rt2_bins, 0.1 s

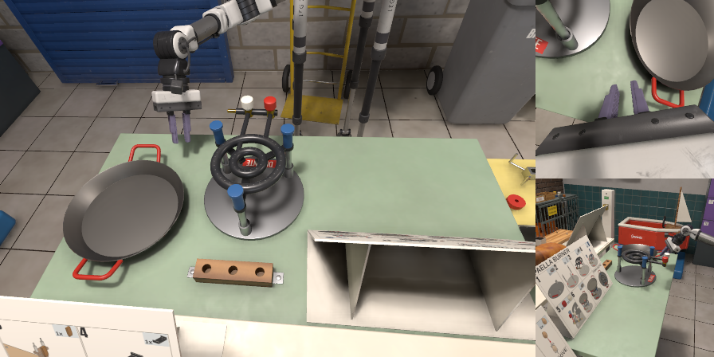R 698 -491 73, 54 -3 -84, 47 -82 33, 22. Base. Camera 1257 -210 616, -61 -7 -79, -3 100 -7

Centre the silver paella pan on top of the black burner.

0 134 126 128 116 132 134 205 128 128 128
